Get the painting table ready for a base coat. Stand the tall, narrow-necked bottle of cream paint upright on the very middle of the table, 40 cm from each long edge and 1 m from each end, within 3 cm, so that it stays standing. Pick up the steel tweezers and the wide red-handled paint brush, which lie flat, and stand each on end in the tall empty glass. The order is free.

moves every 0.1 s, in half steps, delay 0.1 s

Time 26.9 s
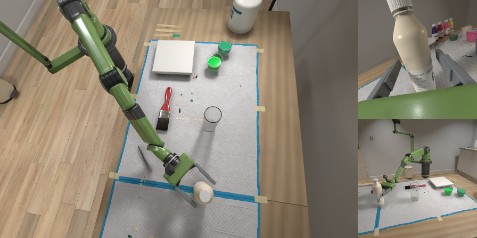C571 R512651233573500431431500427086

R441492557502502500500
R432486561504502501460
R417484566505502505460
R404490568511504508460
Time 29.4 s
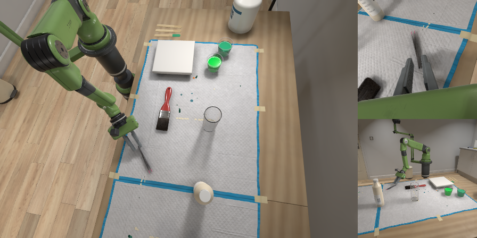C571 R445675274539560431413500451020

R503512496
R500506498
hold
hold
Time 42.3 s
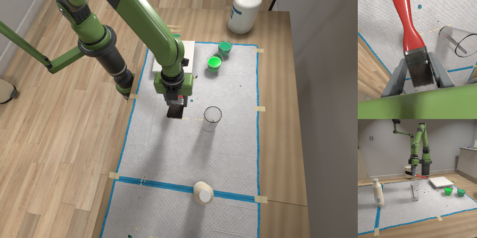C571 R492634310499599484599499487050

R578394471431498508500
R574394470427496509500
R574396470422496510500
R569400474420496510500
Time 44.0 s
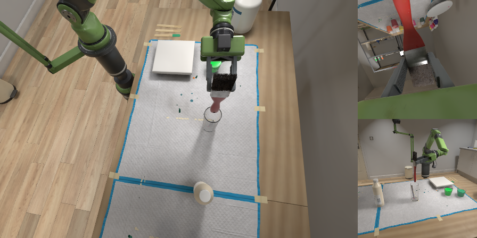C571 R522599300494526404600499494050

R500534500
R500548500
R500560500
R500570500
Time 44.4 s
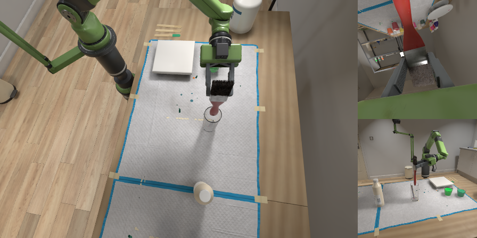C571 R522608300495526404600499494050

R500572500
R500574500
R500572500
R500564500
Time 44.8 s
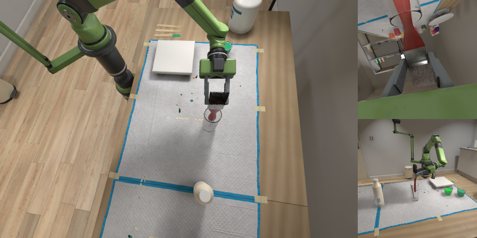C571 R522623300494526403600499494050

R500554500
R500540500
R500532500
R500524500
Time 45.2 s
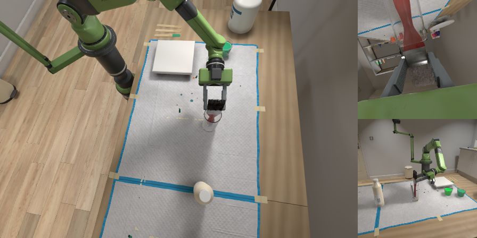C571 R521634300494526403600499494050

R500522500
R500516500
R502510500
hold
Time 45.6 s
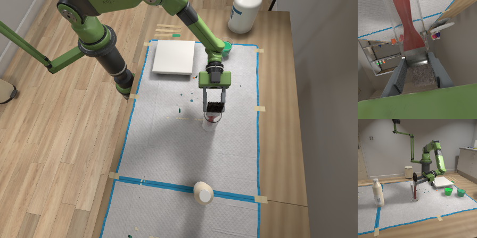C571 R521638300494526404600499494050

hold
hold
R498500500500500500518
hold
R500500500
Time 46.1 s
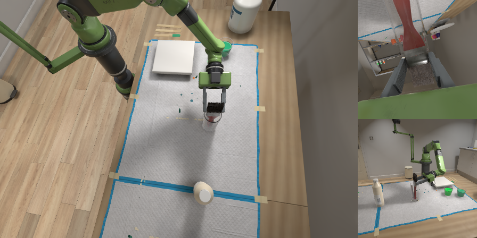C571 R521638300495526404600499494056

hold
hold
hold
R501496506
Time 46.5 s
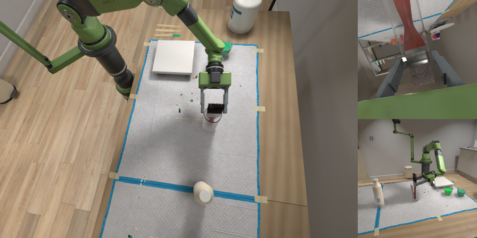C571 R522638300494526404600499494068

R501488516
R501472533500500500536
R504454550
R506436558
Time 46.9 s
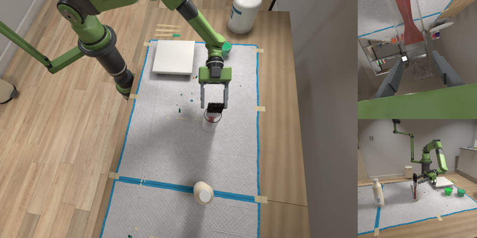C571 R522634305495526404600499494068

R505428556
R503422552
R503424544
R501436533
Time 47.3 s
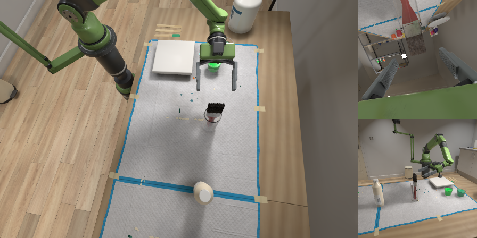C571 R523621315495526404600499494104

R502458521
R500476510
R501490504
hold
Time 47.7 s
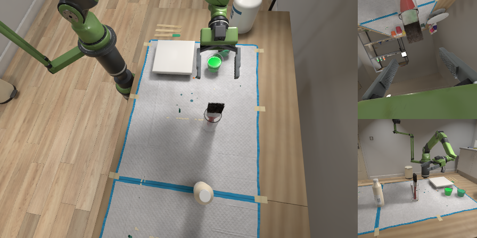C571 R523611321495526404600499494104

hold
hold
hold
hold
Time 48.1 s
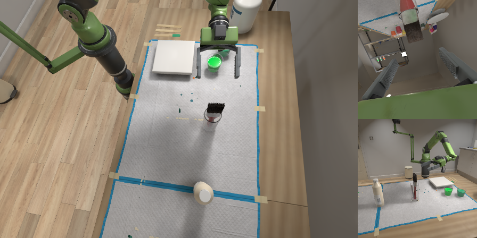C571 R523611321495526404600499494104

hold
hold
hold
hold
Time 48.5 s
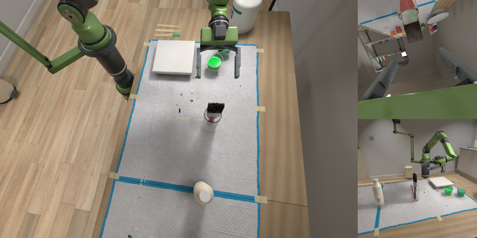C571 R523611321495526404600499494104

done
